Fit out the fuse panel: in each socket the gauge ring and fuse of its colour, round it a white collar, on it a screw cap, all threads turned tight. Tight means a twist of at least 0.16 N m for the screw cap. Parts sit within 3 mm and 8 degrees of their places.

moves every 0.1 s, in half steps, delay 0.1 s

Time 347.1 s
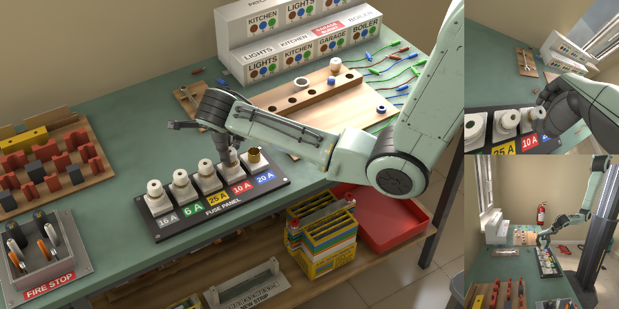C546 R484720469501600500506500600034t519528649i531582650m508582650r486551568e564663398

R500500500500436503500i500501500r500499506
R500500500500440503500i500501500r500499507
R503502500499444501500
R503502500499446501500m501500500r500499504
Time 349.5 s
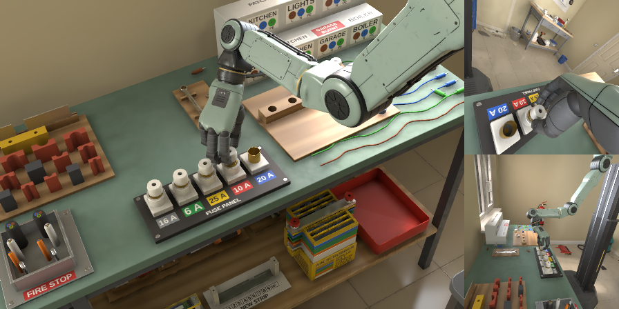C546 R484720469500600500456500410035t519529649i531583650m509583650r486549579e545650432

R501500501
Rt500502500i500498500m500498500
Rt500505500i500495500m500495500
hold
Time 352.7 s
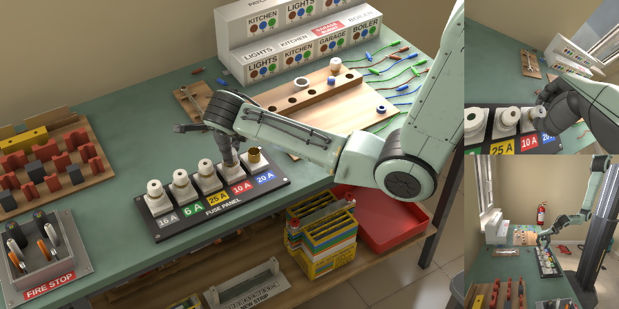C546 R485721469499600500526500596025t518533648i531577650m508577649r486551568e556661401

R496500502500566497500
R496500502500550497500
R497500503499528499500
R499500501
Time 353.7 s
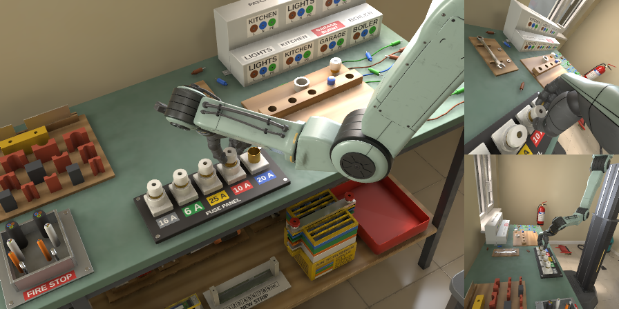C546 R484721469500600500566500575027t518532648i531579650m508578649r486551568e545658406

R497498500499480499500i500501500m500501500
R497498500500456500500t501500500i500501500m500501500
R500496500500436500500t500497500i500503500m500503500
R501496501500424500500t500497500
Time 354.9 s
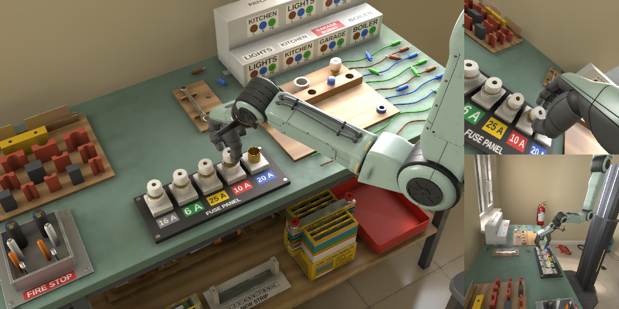C546 R484720469501600500446500584035t519529648i530583650m508583650r486548579e573663394

R503500500499448501500r500500501
R501500501499450501500
R499500501500450500500
R500502500500450500500
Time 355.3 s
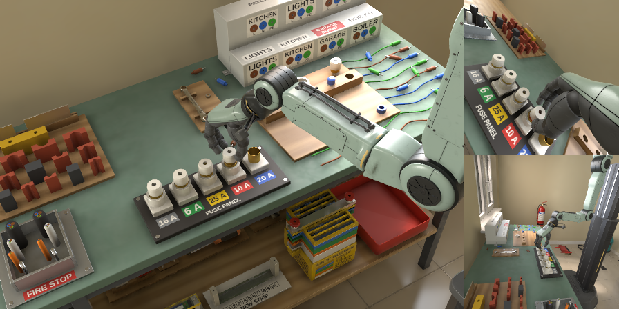C546 R484720469500600500418500557035t519529648i530583650m508583650r486548580e572663395

R501502501500448500500
R501500501500444500500
R500498500499440499500
R500500500499438499500
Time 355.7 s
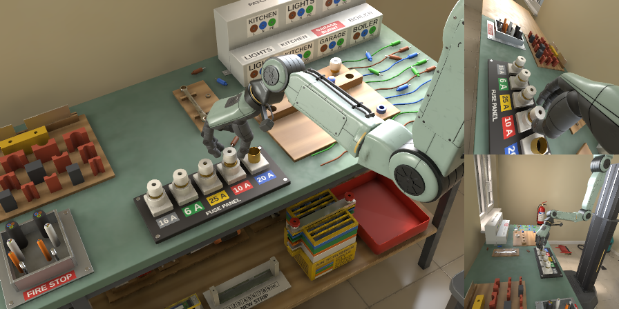C546 R484720469500600500402500517035t519529648i530583650m508583650r486548580e568663401

R500500503500436500500
R500500503499428499500
R500500500499422499500
R500502500499418499500
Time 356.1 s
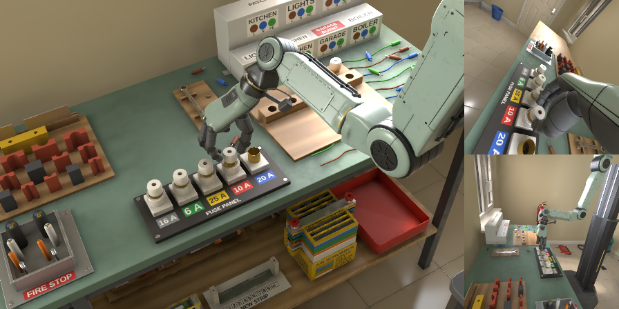C546 R484720469500600501407500464035t519529648i530583650m508583650r486548580e560660414

R500502500499414499500
R499502501499416499500
R499502501499430499500
R500500500499448499500
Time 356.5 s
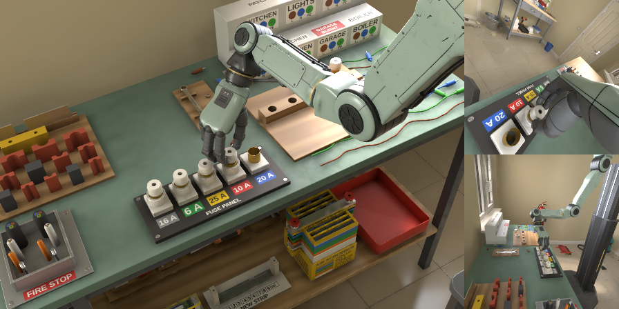C546 R484721470499600500444500417035t519529648i530583650m508583650r486548580e548653429

R501500499499472499500
hold
hold
hold
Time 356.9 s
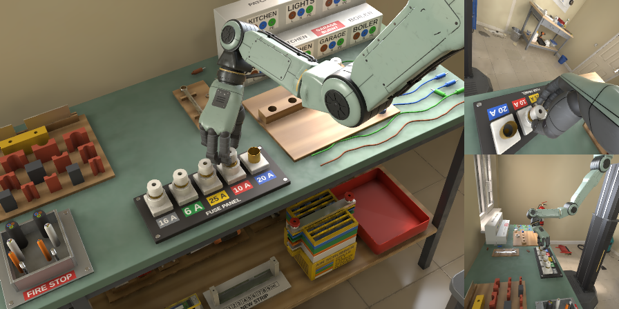C546 R484721469500600500455499411035t519529648i530583650m508583650r486548580e545651432

Rt500501500i500498500m500498500
R500500500501502499500t500504500i500496500m500495500
Rt500504500i500496500
R500500500500504500500t500504500i500495500m500495500
R500500500500520500500t500499500i500495500m501500500
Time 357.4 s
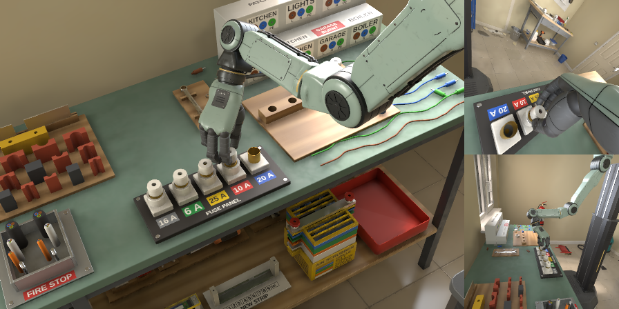C546 R484721469500600500453500411029t519531649i530580650m508579650r486548580e545651431

R500500500500542500500t501506499i500498499m500497499r500500499
R500500500500564500500t502514496i499495498m500494497r500500496
R501500501501582501500t502518496i499494498m499492497
R501500499501586501500t502518495i499493498r500500496
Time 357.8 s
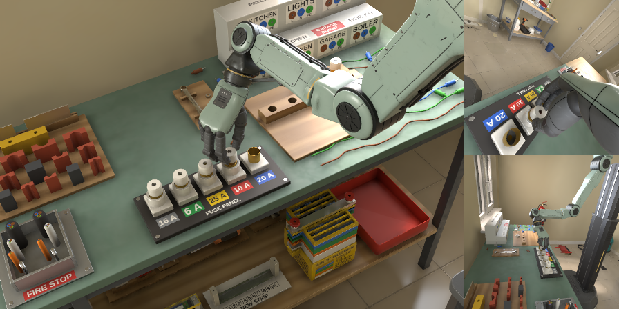C546 R484721470501600500424500435026t519533648i531578650m508577649r486548577e555657421

R500500497501582501500t502518495i499492498m499492497r500500497
R499500499501578501500t503519495i499490498m500491497r500500497
R499500499500574500500r500501497
R499500499500568500500r500501497
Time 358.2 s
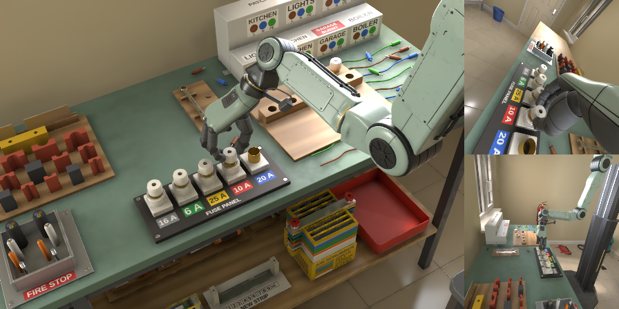C546 R485721469500600499400500492024t518534648i531577650m508577649r487549573e565662406

R499500499503564500500
R499500499503558500500r500501497
R499500499503554500500
R499500499501554499500
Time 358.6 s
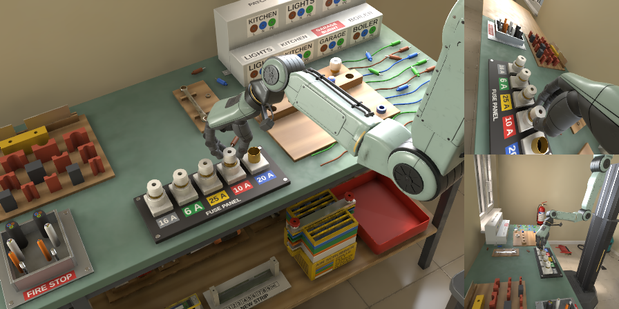C546 R485721469500600499408500538024t518533648i531577650m508577649r486550569e571663397

R499500499501552499500t504520494r500501498
R497500500501550499500
R499500499501550499500
R499500499501550499500
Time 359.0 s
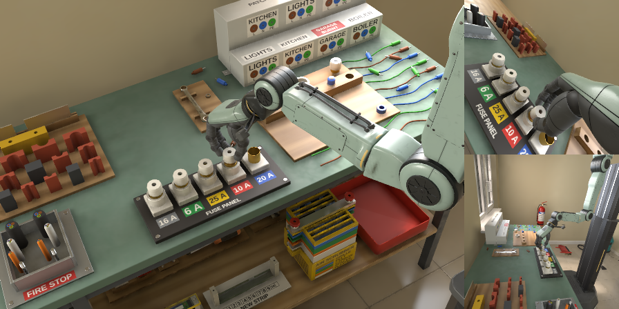C546 R485721469500600499430501571024t518533648i531577650m508577649r486551567e573664394

R497500500501550499500
R497500500501552499500
R497500500501554499500t505520495i498491497r500501500
R497500500501558499500
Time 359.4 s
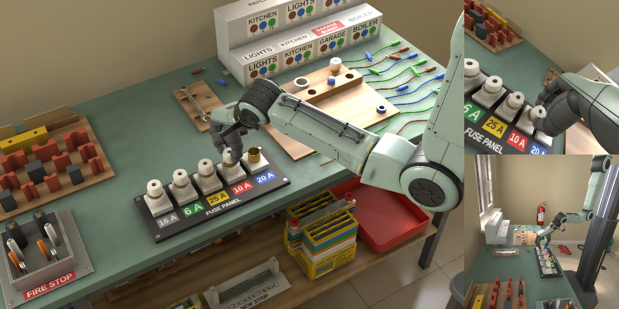C546 R485721469500600500463500593024t518534648i531577650m508577650r486551567e571663395

R497500500500562497500
R497500500499564499500
R497500500499570499500
R497500500500578497500
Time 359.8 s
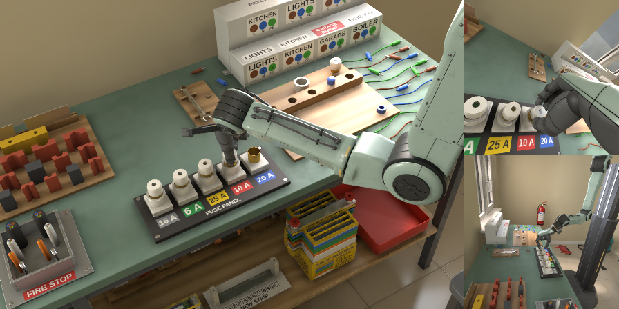C546 R485721469499600500510500600024t519534648i531577650m508577649r486552567e561662399

R496500502500578497500
R496500502500566497500
R496500502498550496500
R497500500497528497500
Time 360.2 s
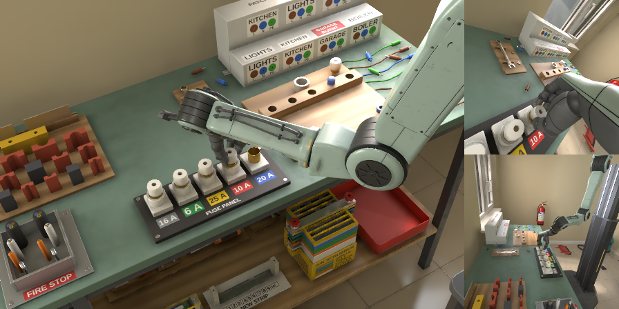C546 R484721469499600501559500581024t519534648i531577650m508577650r486552567e547659406

hold
hold
Rt504514497i499493498m500494498
Rt501504499i500498499m500498499
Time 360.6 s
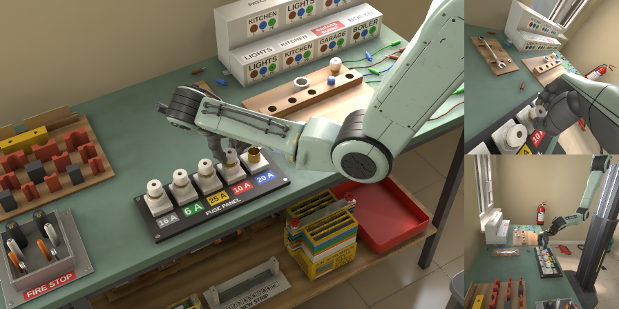C546 R484721469500600500565500576024t519534648i531578650m508577650r486552567e545658406

R499500501500500500500t499500500i500501500m500501500
Rt500499500
R499500501500502500500m500501500
R499500501500498500500t501499500i500501500m500501500
R499498501500482500500t501497500i500503500m500503500
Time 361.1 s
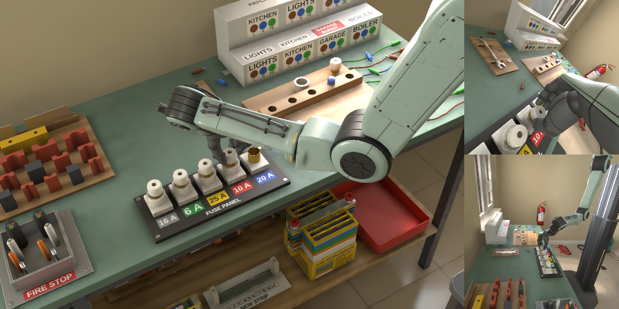C546 R484721469500600500565500576029t518531649i531579650m508579650r486552567e545658406

R500498500500462500500t500496500i500504500m500504500
R501498499500440500500t500498500i500502500
R501496499500424500500r500499502
R503496500500422500500r500498506
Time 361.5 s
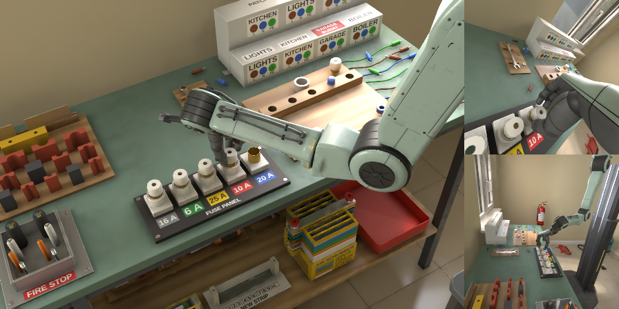C546 R484721469500600499528501596035t519528649i531583650m508583650r486552568e557662401

R503498500501428501500r500499506
R501500499501432501500i500501500r500499507
R500500500501436501500r500499506
R500500500501438501500r500498505
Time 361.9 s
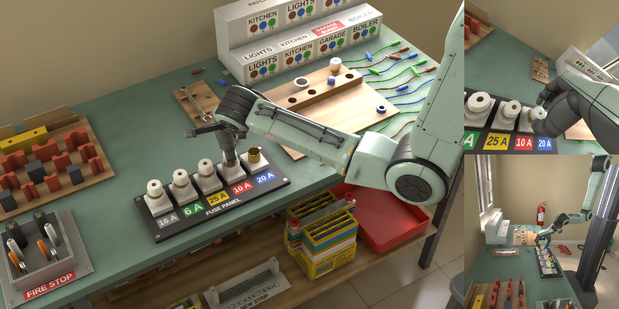C546 R484720469501600500476500597036t519529649i531583650m508583650r487550576e569663396

R501500501499442501500r500499503
R503502500499448501500
R501500501500450503500r500500501
R500500500501450501500
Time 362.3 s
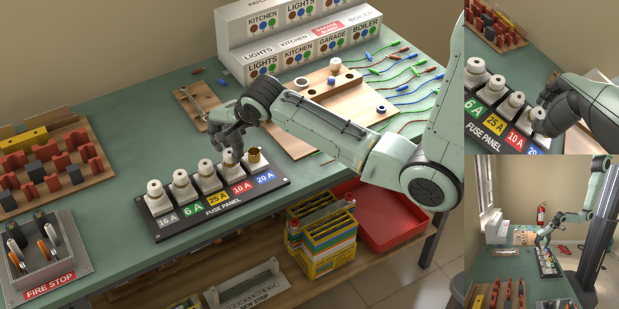C546 R484720469500600500438500579036t519529649i531583650m508583650r487549579e573664394

R500500500500450500500
R500502500500450500500
R501500501499450501500
R501500501499448501500
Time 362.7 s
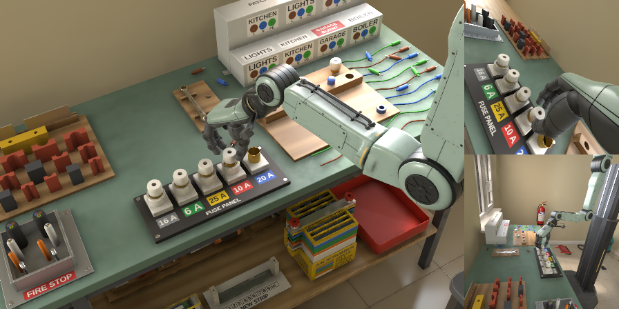C546 R484720469500600500413500550036t519529649i531583650m508583650r487549580e572663396

R500500500500446500500
R500500500500444500500
R500500500499440499500
R500500503499434499500
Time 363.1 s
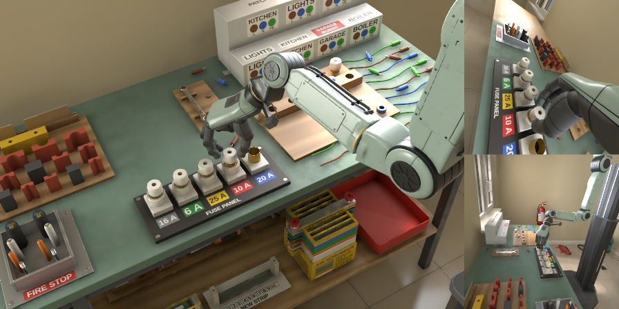C546 R484720469500600500400500509036t519529649i531583650m508583650r487549580e567663403

R500500503500430500500
R500500500499424499500t501500500
R500500500499418499500
R499500501499414499500
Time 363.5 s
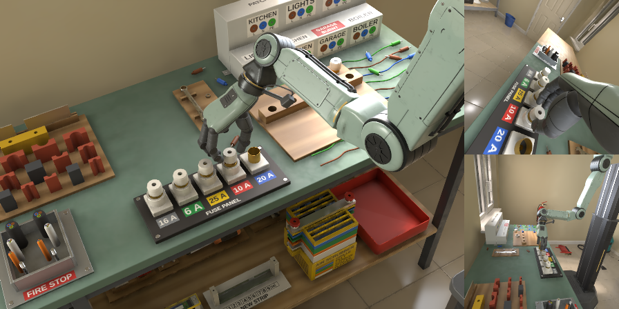C546 R484720469499600500412500453036t519529649i531583650m508583650r487549580e558659418

R499502501499412499500
R500502500499418499500
R500502500500436497500
R500500500500458497500
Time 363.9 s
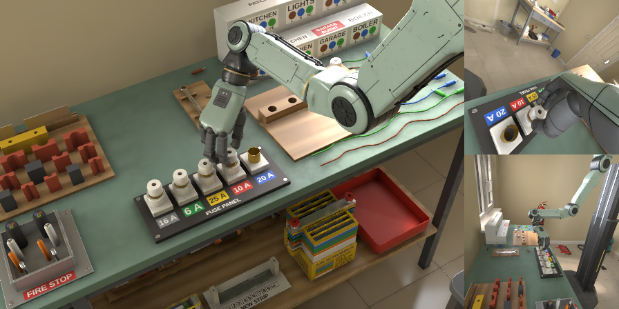C546 R484721470499600500453500412036t520529649i531583650m508583650r487549580e546651431

R501498499500480497500
hold
R500500500500500500500
R500502500
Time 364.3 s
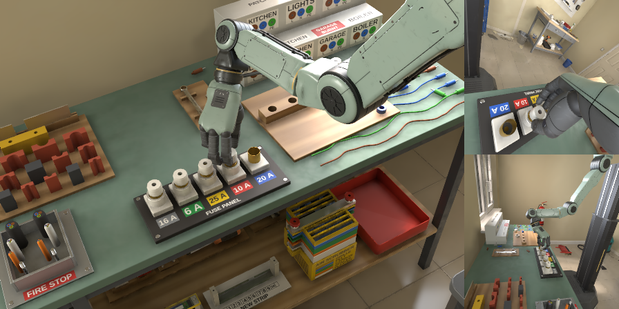C546 R484720469500600500462500408036t520529649i531583650m508583650r487549580e543650433

hold
hold
Rt500501500i500499500m500499500
Rt500505500i500496500m500495500
Ri500495500
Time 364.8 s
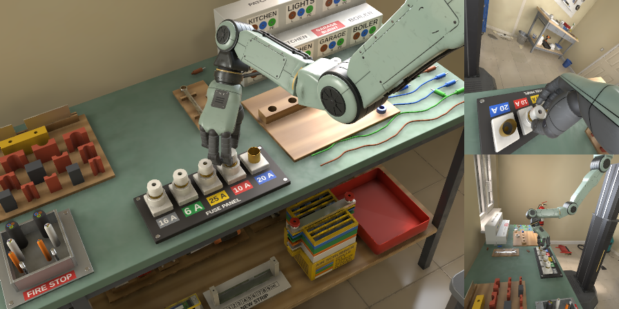C546 R484721469500600500462500408033t520530649i531582650m508582650r487549580e543650433

R500500500500504500500t500505500i500495500m500495500
R500500500500518500500t500499500i500495500m500495500
R500500500500538500500t500501500i499499500m500499500
R501500501500564500500t501509498i499497499m500497498r500500499
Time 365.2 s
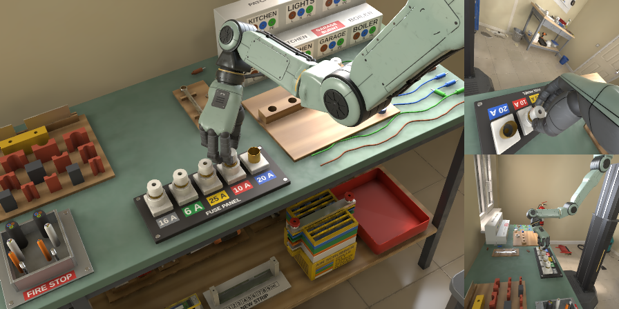C546 R484721469500600500448500414028t519531649i531578650m508578651r487549580e547652430

R501502501500584500500t502518496i499493498m500494497r500500496
R501502499500590500500t503522494i499490497m500491496
R501500499501586501500r500500496
R500500497501582501500t504521494i498489497m499490497r500500497
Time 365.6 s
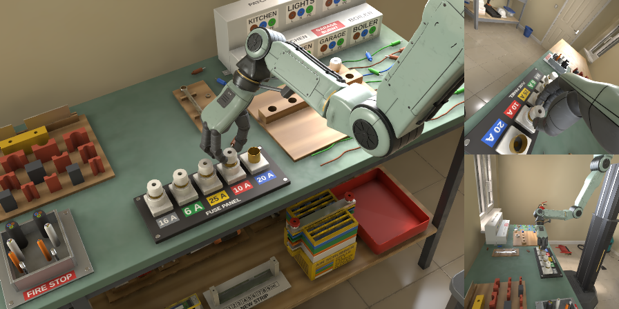C546 R484721470501600499407500463024t518534648i531578650m508577649r487549576e559660415

R500500497501576501500r500500497
R500500497501572501500m500491497r500501497
R498500496501566501500t505521494r500501497
R497500497503560500500
